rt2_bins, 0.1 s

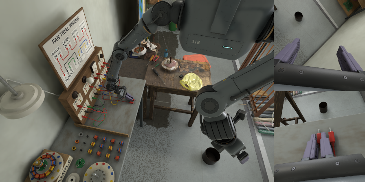R 79 -449 21, -15 75 -64, 98 19 0, 12. L 457 153 466, -22 48 -85, 67 71 22, 94. Camera 771 -65 1040, -59 -28 -76, -39 92 -4

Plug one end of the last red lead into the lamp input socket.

0 129 128 130 128 128 128 255 128 128 128 128 128 128 0
